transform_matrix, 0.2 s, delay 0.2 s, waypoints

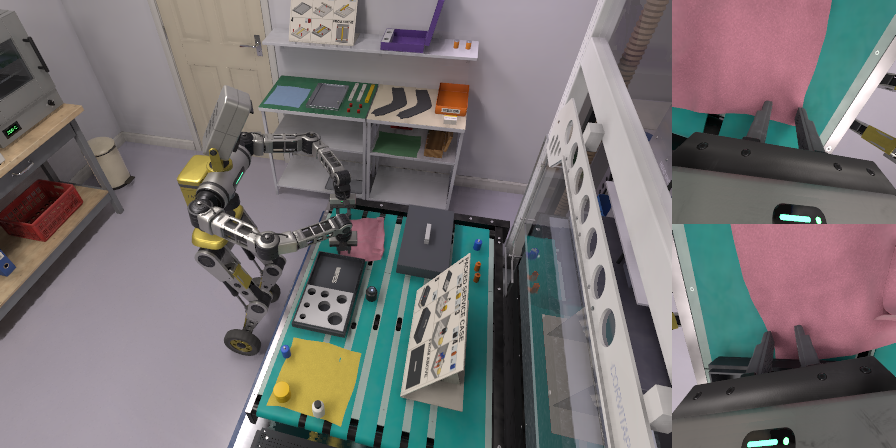R 558 -92 15, -4 21 -98, 98 20 0, 30. L 520 84 15, 4 -21 -98, -99 -16 -1, 33. Base. Camera 826 -1231 1370, -18 68 -71, 98 21 -4
right matrix: -0.199 0.979 -0.038 0.558 0.957 0.203 0.205 -0.092 0.209 0.005 -0.978 0.015; gripper: 0.030
left matrix: 0.159 -0.986 0.043 0.520 -0.965 -0.164 -0.205 0.084 0.210 -0.009 -0.978 0.015; gripper: 0.033
base: 0.000 0.000 0.000

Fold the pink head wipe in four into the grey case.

right matrix: -0.194 0.980 -0.037 0.558 0.958 0.197 0.207 -0.092 0.211 0.005 -0.978 0.011; gripper: 0.010
left matrix: 0.160 -0.986 0.040 0.520 -0.965 -0.165 -0.204 0.084 0.208 -0.006 -0.978 0.011; gripper: 0.014
base: -0.001 0.000 0.000
